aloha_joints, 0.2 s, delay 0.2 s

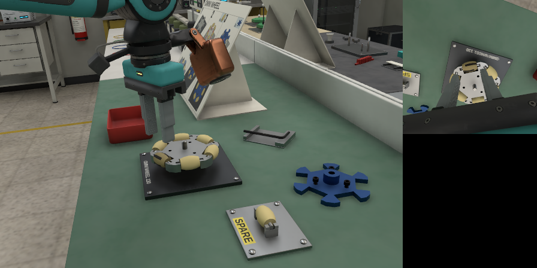R joints -3 1 100 0 79 -7, 669 33 948, 0 0 -100, -18 98 0, 40. Camera 441 -515 1194, 45 80 -40, 85 -52 -6
[-0.055, 0.023, 1.737, -0.003, 1.377, -0.129, 0.36]

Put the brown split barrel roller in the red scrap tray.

[-0.054, 0.030, 1.788, -0.002, 1.320, -0.130, 0.36]
